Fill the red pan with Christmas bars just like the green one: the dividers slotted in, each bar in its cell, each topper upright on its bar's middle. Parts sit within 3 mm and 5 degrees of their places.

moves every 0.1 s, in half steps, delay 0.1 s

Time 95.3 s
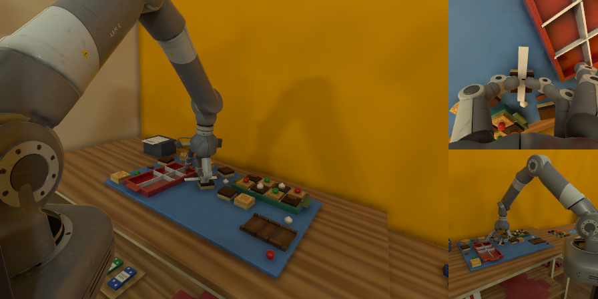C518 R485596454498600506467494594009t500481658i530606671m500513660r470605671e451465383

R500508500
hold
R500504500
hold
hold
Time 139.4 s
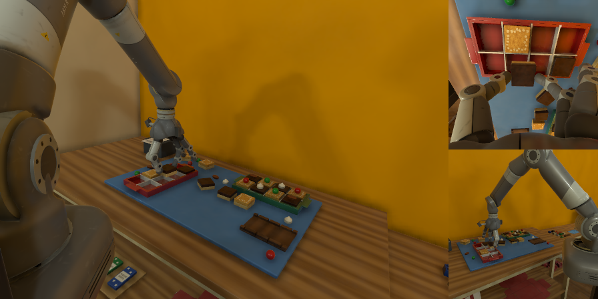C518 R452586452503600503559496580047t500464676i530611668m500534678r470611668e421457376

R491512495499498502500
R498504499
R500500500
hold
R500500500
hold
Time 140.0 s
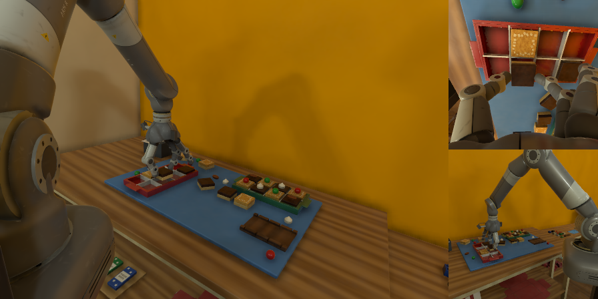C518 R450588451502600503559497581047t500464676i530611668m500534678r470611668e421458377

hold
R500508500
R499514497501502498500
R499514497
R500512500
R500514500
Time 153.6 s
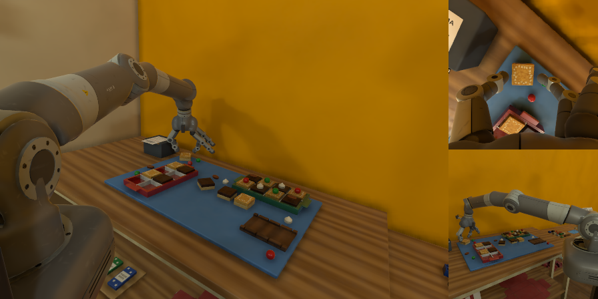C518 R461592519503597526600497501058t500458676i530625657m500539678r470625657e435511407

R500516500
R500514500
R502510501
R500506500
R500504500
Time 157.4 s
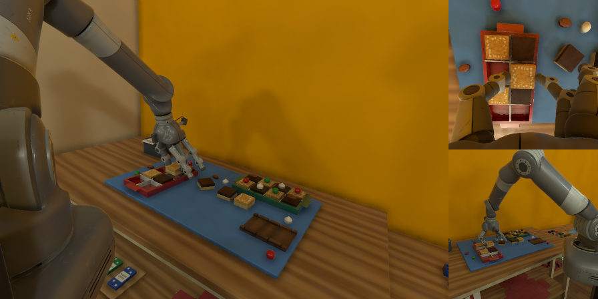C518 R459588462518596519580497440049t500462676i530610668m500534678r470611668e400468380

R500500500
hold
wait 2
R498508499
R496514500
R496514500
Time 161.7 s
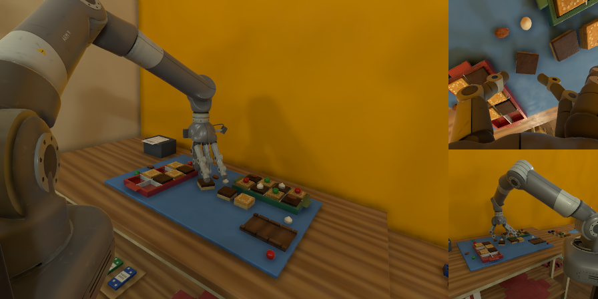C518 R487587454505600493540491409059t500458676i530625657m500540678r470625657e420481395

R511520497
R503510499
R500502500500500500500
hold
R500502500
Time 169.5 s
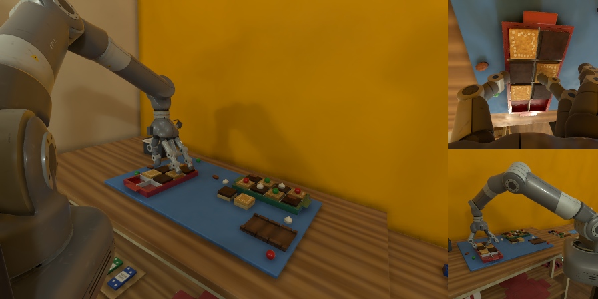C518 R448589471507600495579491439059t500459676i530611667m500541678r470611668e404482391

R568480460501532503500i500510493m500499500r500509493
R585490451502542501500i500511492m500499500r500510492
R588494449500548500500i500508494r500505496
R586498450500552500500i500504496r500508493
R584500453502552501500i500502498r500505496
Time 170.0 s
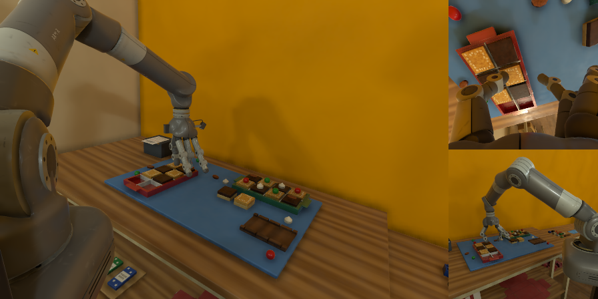C518 R470586458504600494547493412059t500458676i530623659m500540678r470621660e411478391

R578498455502552501500i500503497r500503497
R576498455500552500500
R576500455500550500500r500502498
R577502456500550500500r500504496
R578500455501552498500
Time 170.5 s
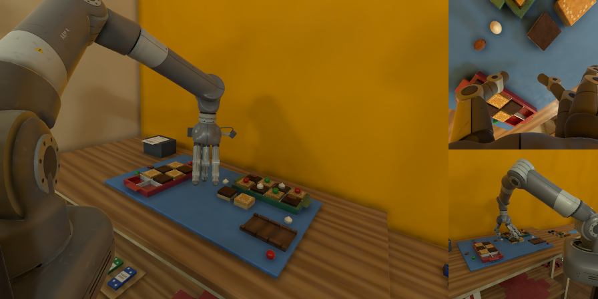C518 R492586445500600494499494400059t500458676i530622659m500540678r470622660e419479394

R578500455503552499500
R583500450503550499500
R588502449501548498500r500503497
R584506453500542500500
R575510457500536500500
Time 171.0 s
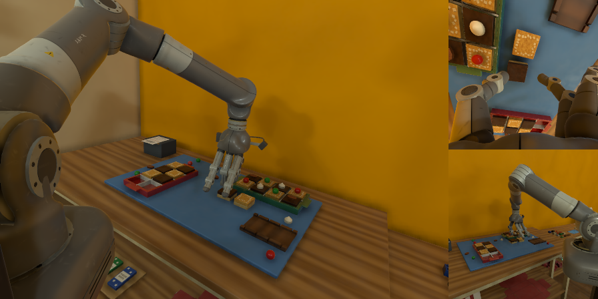C518 R515586432498600496453496412059t500458676i530622659m500540678r470621660e432483397

R552516469501524498500
R528520483501512498500r500503497
R510516494
hold
R498500499r500503497
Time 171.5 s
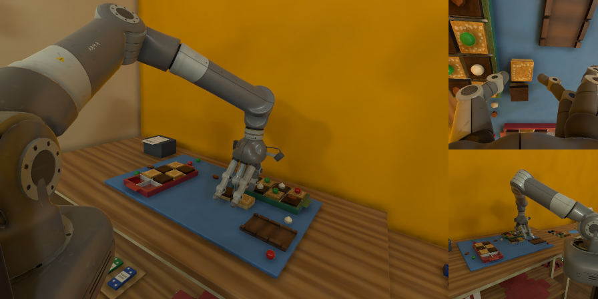C518 R523590427498600497443496418059t500458676i530622659m500540678r470620661e437486398

R498500499
hold
Rr500503497
hold
Rr500503497
Rr500503497
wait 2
R499508502
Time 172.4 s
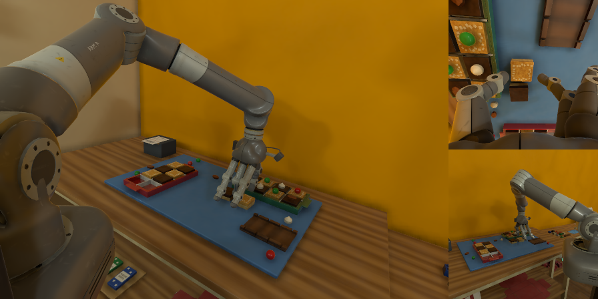C518 R523590427498600497443497418059t500458676i530622659m500540678r470616665e437486398

R499516502r500506495
R501518503
R500516500
R500514500r500505496
R500510500r500505496
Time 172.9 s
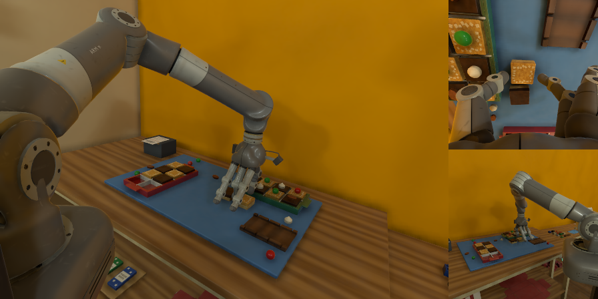C518 R522594427498600497443496418059t500458676i530622659m500540678r470618663e437488400

R500506500r500505496
R501504498r500504496
hold
R500500500
hold
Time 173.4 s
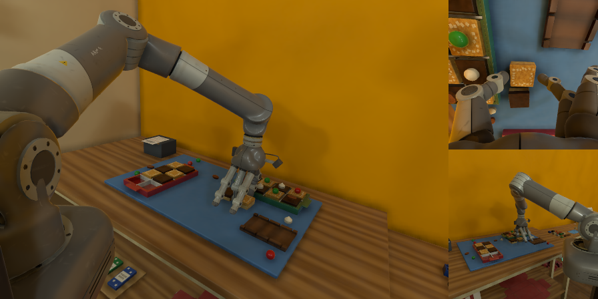C518 R523596427498600497443497418059t500458676i530622659m500540678r470624657e437489400

hold
Rt500504500i500502498m500496500
Rt500505500m500495500
Rm500495500
Rt500505500m500495500
Rt500505500m500495500
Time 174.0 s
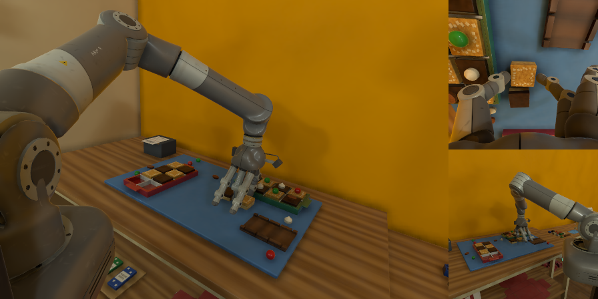C518 R522596427498600497443497418050t500462676i530621660m500536678r470624657e437489400

Rt500501500m500498500
Rt500502500i500500499m500495499r500495504
Rt500502499i500498501r500494505
Rt500503499i500498502m500494498r500493506
Rm500494499r500494505
Ri500501499m500495499r500493505
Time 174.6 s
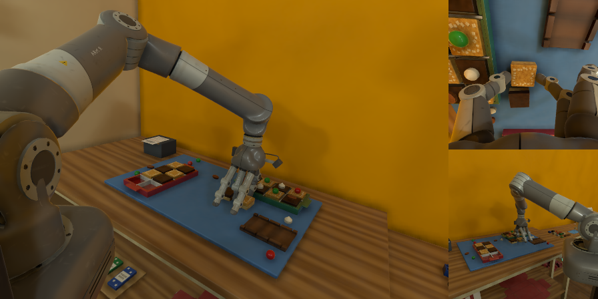C518 R522596427498600497443497418048t500463676i530616665m500535678r470618662e437489400

R500496500r500494504
R497480501500496500500
R488460500500490500500e484478491
R463452504500478500500
R435454509500466500500
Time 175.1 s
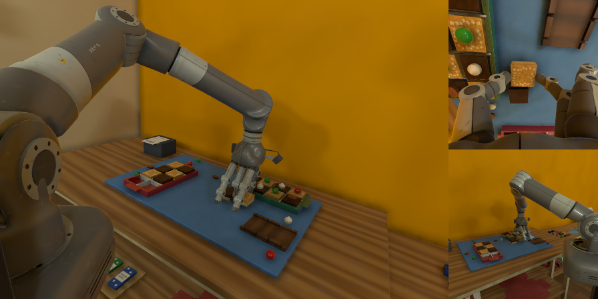C518 R521590428498600497448497415049t500463676i530613667m500535678r470612667e433484398

R415464512498458499500
R405478513498452499500
R405492513499448502500
R411496512499448502500
R416498510499450502500
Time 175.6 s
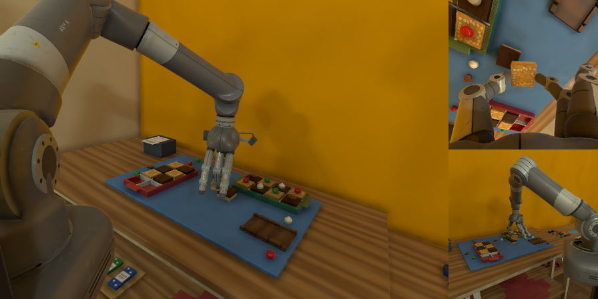C518 R496583431500600497490497401048t500463676i530613667m500535678r470612667e417471388

R415500512500450500500
R415500512500450500500
R415498512499450502500
R415500512499450502500
R414500511499450502500
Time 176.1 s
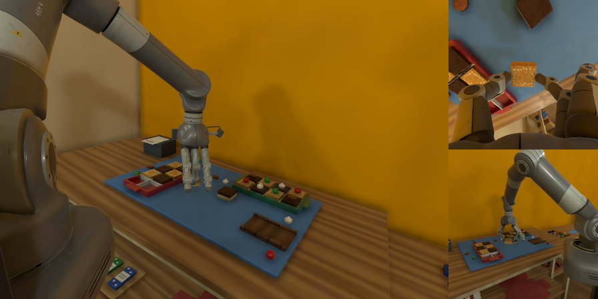C518 R473583435501600497539497408048t500463676i530613667m500535678r470612667e407464379

R405500513500450500500
R404502512500452500500
R410506514500458500500
R422510511499466502500
R445514508499478502500
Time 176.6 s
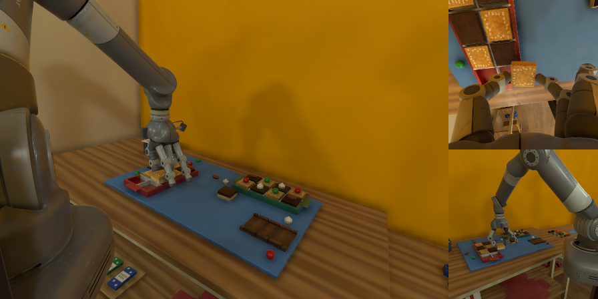C518 R447584438503600498575496434048t500463676i530613667m500535678r470612667e399460371

R469518503500488500500
R486514501
R497506501
hold
hold
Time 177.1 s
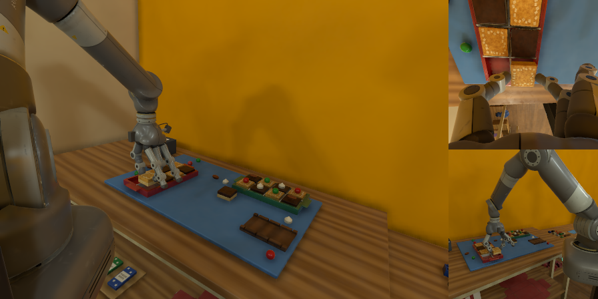C518 R441587439503600498580496441048t500463676i530613667m500535678r470612667e397461371

R500500500
hold
R501500498500498500500
hold
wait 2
R499506502
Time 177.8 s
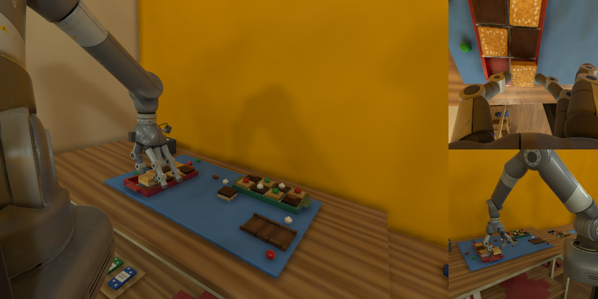C518 R441588439503600498581496441048t500463676i530613667m500535678r470612667e398461371

R499514502
R500516500
R500514500
R498512499
R498512499
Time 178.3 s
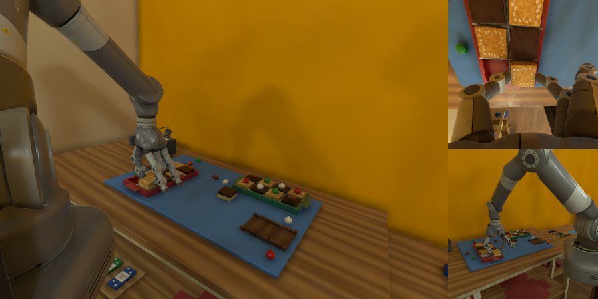C518 R441591439503600498581496441048t500463676i530613667m500535678r470612667e397463373

R500512500
R500508500
R500504500
hold
hold
Rt500502500i500502499m500498500
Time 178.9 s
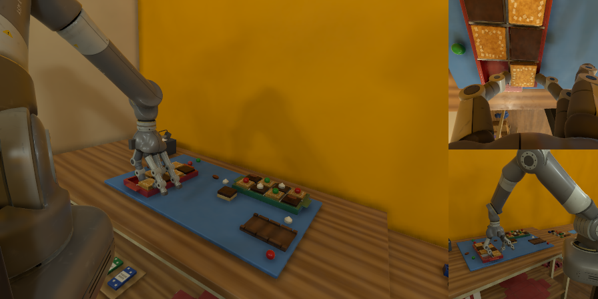C518 R441593439503600498581496441048t500463676i530613667m500535678r470612667e397464374

Rt500501500i500501500m500500501
Rt500498500m500502500
Rt500497500m500503500
Rt500497500
Rm500502500
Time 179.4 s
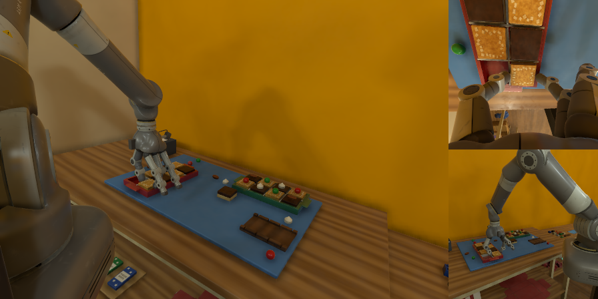C518 R441593439503600498581496441054t500460676i530612667m500537678r470612667e397464374

Ri500504497m500502500r500504498
Ri500507494r500508494
Ri500509492r500509493
Ri500509493r500508494
Ri500509492r500506495
hold
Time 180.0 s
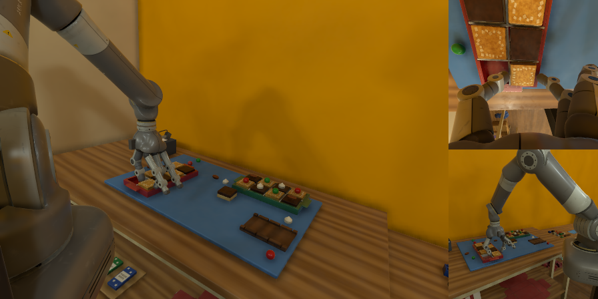C518 R441593439503600498581496441056t500460676i530619662m500539678r470623659e397464374

Ri500505496
R502492501t500498500i500505496m500501500r500501499
R504476500i500505496
R521468500i500502498
R548470500500498500500m500501500
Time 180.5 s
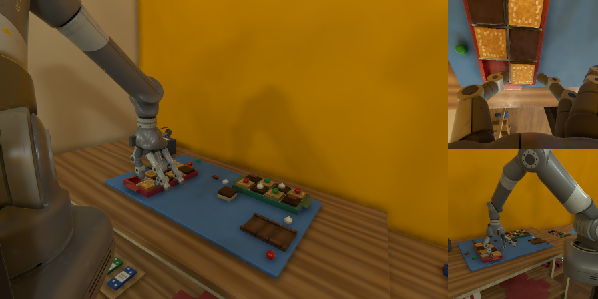C518 R443589439503600498581496441058t500458676i530624657m500539678r470624657e398462373

R576478499500496500500
R598488498
R608494499500498500500
R610498500500496500500
R610500500500494500500
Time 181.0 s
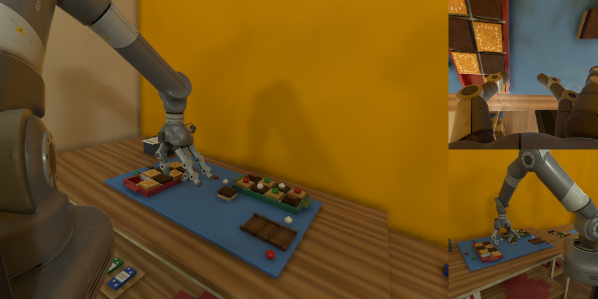C518 R469586439503600498583496444058t500458676i530625657m500540678r470624657e413462379

R610500500
R610500500500498500500
R608502499500496500500
R598504498501496498500
R583506499
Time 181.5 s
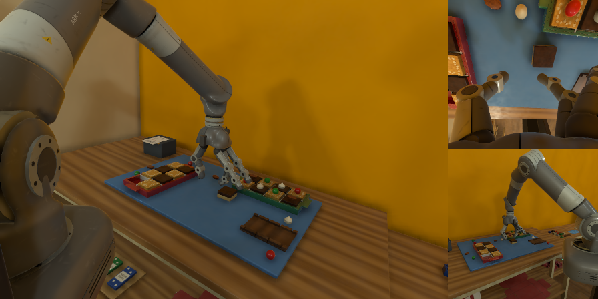C518 R499586439503600498585496447059t500458676i530625657m500540678r470624657e432467386

R560512499
R534520501
R514518499500498500500
R504508500
hold
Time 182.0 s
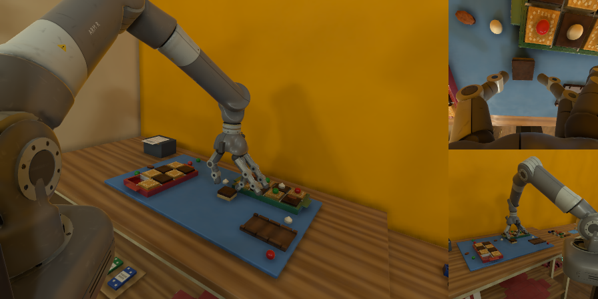C518 R509590438503600498586497448059t500458676i530625657m500540678r470625657e438471389

R500502500
hold
hold
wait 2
R501506498
R503514499
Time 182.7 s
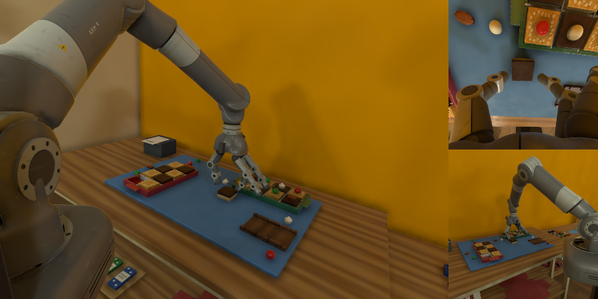C518 R509591438503600498586496448059t500458676i530625657m500540678r470625657e438471389

R503518499
R500518500
R498514499
R500510500
R500506500
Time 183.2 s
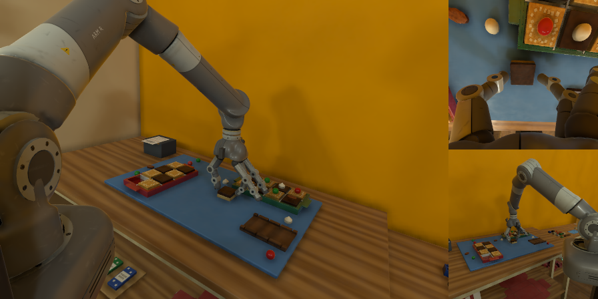C518 R509595438503600498586496448059t500458676i530625657m500540678r470625657e439473391

R500504500
hold
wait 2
Rt500505500m500495500
hold
Rt500505500m500495500
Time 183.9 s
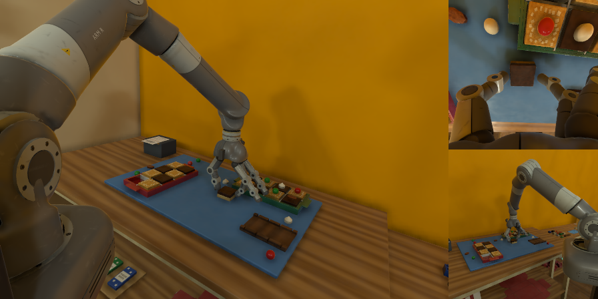C518 R509596438503600498586496448055t500460676i530625657m500538678r470625657e439473391

Rt500505500m500495500
Rt500501500m500499500
Rt500502500i500498502m500495499r500498502
Rt500502499i500494505r500493506
Rt500503499i500493506m500494499r500493506
Rt500504499r500492506
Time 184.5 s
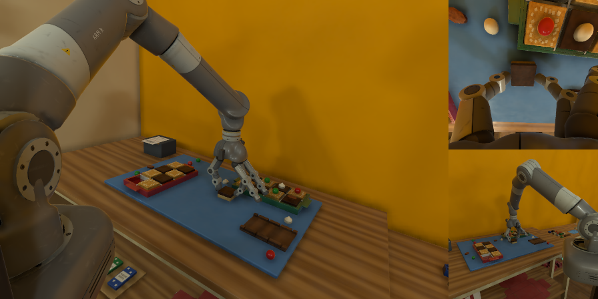C518 R509596438503600498586496448048t500463676i530621660m500534678r470621660e439473391

Ri500494504r500494505
Ri500495504r500494504
R500490500i500495503m500496499r500495503
R497472501i500496503r500498501
R481456501r500499501e476478486
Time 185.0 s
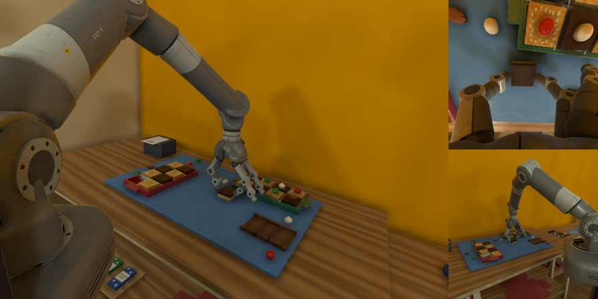C518 R509594438503600498585496448047t500463676i530613666m500534678r470611667e439472390

R455450502
R427458507500502500500
R406472512500504500500
R395484512
R389492513498502499500
